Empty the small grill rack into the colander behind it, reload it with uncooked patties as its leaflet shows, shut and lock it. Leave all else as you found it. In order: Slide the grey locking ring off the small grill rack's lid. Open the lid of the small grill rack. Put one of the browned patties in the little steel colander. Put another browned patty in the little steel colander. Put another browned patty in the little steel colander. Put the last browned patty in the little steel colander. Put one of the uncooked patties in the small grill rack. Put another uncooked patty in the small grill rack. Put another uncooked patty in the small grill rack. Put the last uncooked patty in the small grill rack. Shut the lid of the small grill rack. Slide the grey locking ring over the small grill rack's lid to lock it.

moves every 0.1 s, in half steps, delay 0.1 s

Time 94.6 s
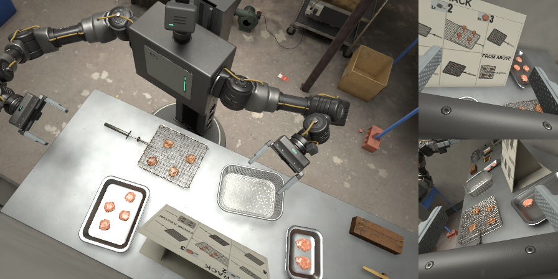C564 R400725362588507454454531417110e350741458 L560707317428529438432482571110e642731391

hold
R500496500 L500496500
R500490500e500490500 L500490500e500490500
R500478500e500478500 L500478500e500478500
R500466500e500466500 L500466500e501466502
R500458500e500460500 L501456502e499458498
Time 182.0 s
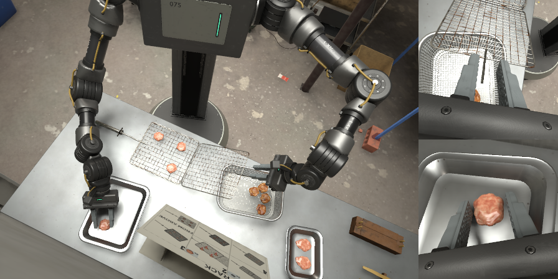C564 R434782293506564424400500493043e411742410 L562741333439574527540500592023e631667371

hold
R500500500500500500497
hold
R500500500500500500497
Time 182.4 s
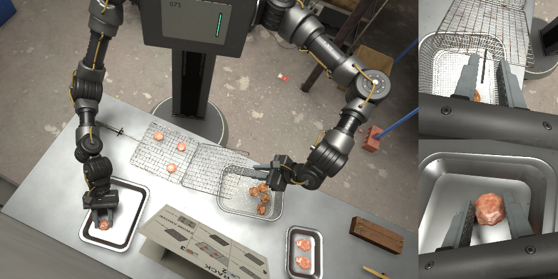C564 R434782293506564424400500493036e411742410 L562741333439574527540500592023e631667371

hold
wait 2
R501458502e497498499
R503418507e494494496
R515404529502500499500e492502508
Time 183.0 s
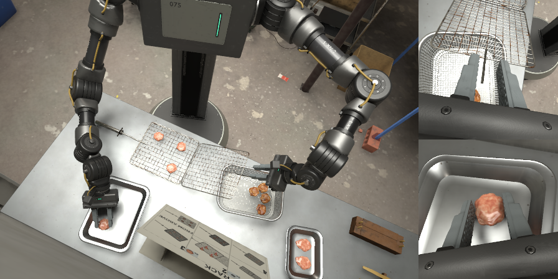C564 R434778293506564424400500492036e411742410 L562741333439574527540500592023e631667371

R529428557504500500500e497514523
R542460582504498500500e504528540
R547486593505498502500e510534552
R550502600507498501500e515538559
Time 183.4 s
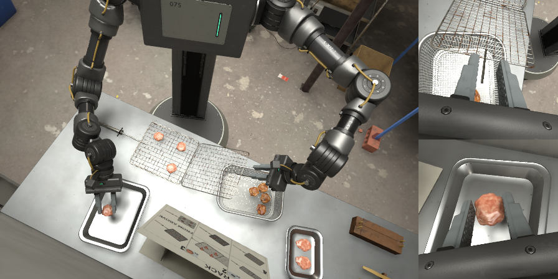C564 R440765305506566425400500492036e410744414 L562741333439574527540500592023e631667371

R553506601506500499500e519536559
R553506601506500499500e526536559
R553508601507498501500e533536560
R551506602507498501500e542536560
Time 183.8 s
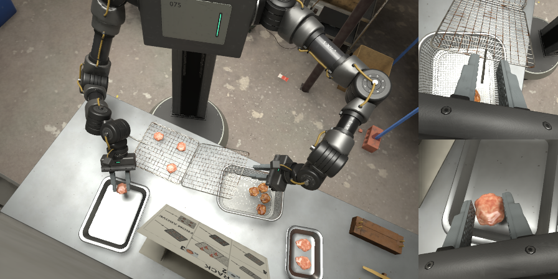C564 R450766325506569428400500491036e413752425 L562741333439574527540500592023e631667371

R551508602507498501500e545534563
R553512601506500499500e532528563
R553516601506500499500e492510552
R553524597506498499500e423476509
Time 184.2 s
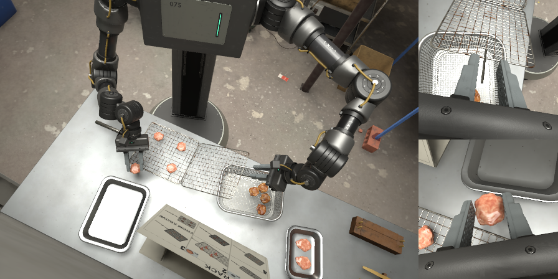C564 R460767344507572431400500490036e420758437 L562741333439574527540500592023e631667371

R548532590507498501500e384444463
R526530561e411450456
R510520528e463478479
Re496500500
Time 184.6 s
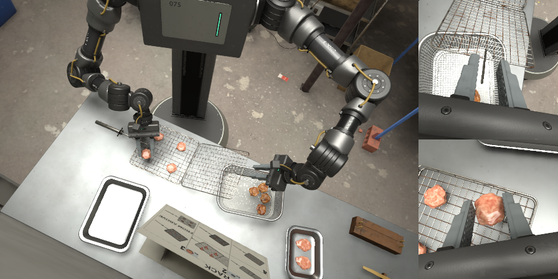C564 R467771358506574433401499490035e404750434 L562741333439574527540500592023e631667371

hold
hold
hold
hold
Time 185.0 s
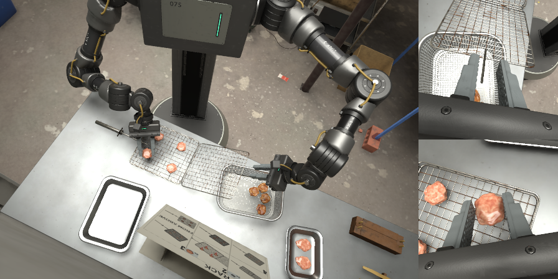C564 R468772359507574433401500490035e403750434 L562741333439574527540500592023e631667371

R506508499499498498500
R507518501e439424404
R500526500e428386365
R496532502e451374367
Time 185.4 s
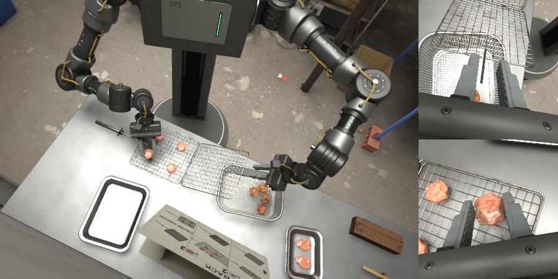C564 R469774359508573433401500489035e397744425 L562741334439574527540500592023e631667371

R492534501503500501500e472374375
R490534502e491388395
R490532502503502501508e504412418
R492524501e507448451
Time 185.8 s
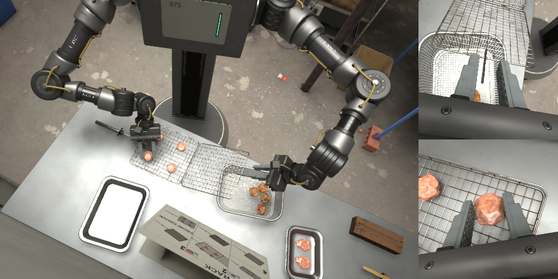C564 R468780359507574433401500489035e391720400 L562741333439574527540500592023e631667371

R494514501e501476478
R494506501500500500500e497494497
Re497502503
hold
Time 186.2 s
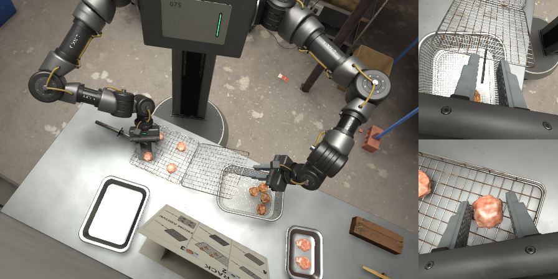C564 R467782359507574433401500490043e392712393 L562741333439574527540500592023e631667371

hold
hold
Re507490491
R500500500e519476472
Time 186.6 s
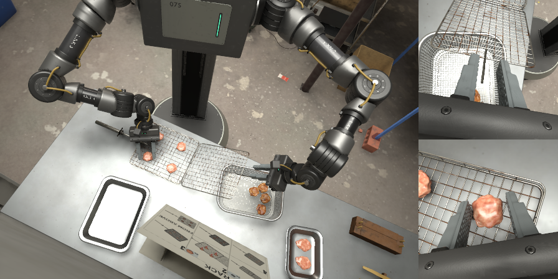C564 R467782359507574433401500490043e392713394 L562741333439574527540500592023e631667371

Re531462456
Re538460453
Re545458452
R500502500e551456452
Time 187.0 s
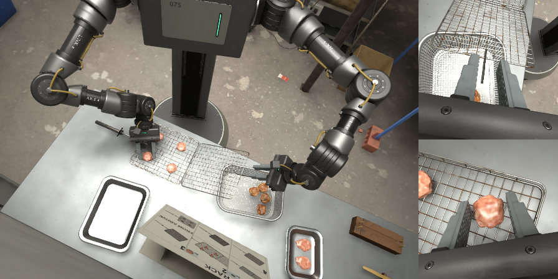C564 R467782359507574433401500490043e397706386 L562741333439574527540500592023e631667371

Re561454450
Re568450451
Re573450453
R498488501e554468468 L504508498
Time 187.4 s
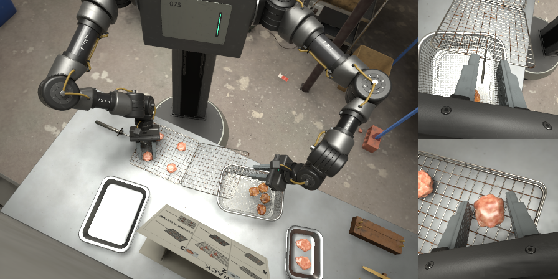C564 R467782359507574433401500490043e409696376 L562741333439574527540500592023e631667371

R496464502e529496485 L511524495
R496444502e535494485 L515536495
R494436501500498500500e544470476 L515540495
R487444506500490500500 L511538495
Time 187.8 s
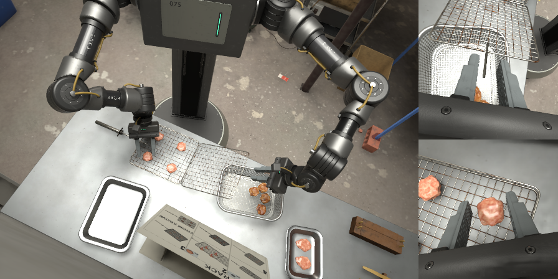C564 R467774360508574433401501489043e417692372 L564746332439574527540500592023e630668370

R478456514501484502500e415478526 L507534497
R472460521500482500500e347518564 L500528500500500500497
R479474527501482497500e323572610 L494520502500500500496
R476482521499484498500e322608652 L496512502
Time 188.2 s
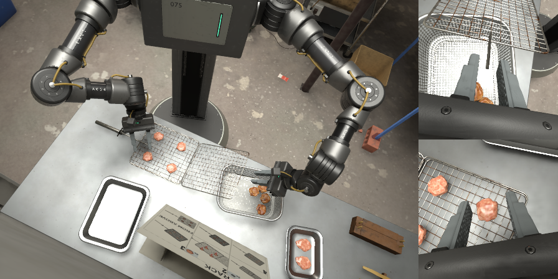C564 R463766363514575435402500479043e406688375 L566753332439574527540500592023e629672369

R477486517497484499500e357608662 L500508500
R473484514496484500500e393584655 L502508499500500500497
R478486514496484500500e424558631 L502508499
R472486516497482499500e432538625 L502506499
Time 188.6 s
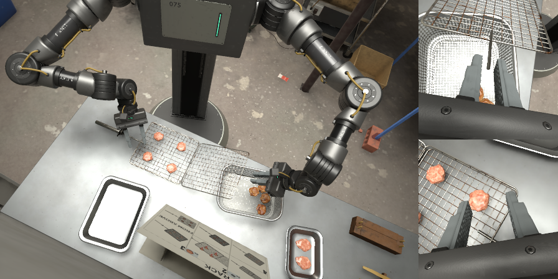C564 R459764366521574437405501469043e378706402 L565754332439574527540500592016e628674369

R462486528497474497500e428512636 L500504500
R450486539497466497500e422482641
R441484545495460498500
R443484544495458498505 L501498502499500498497
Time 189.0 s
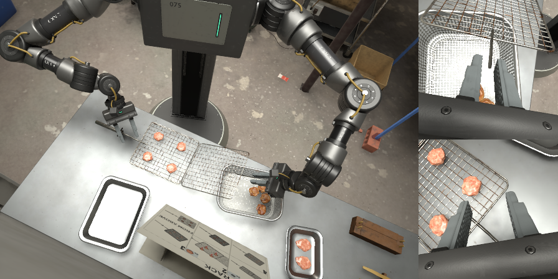C564 R451762372533574441412501453043e365708427 L565755332439574527540500592016e628674369

R443486544497460497500
R443488544499460498514
R441488545499460498500
R441488545497460499519 L498500501
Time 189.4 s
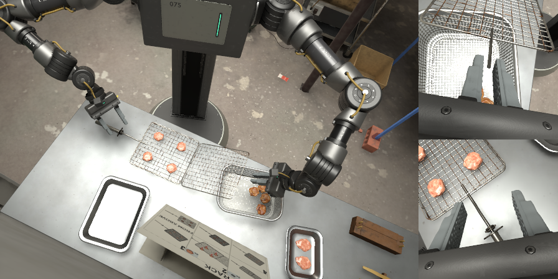C564 R439760381548572451428500430057e354695446 L566755332439575527540500592013e628674369

R442488547497460499500
R442488547499460498538
R444488546499462498500
R451488539499468498500
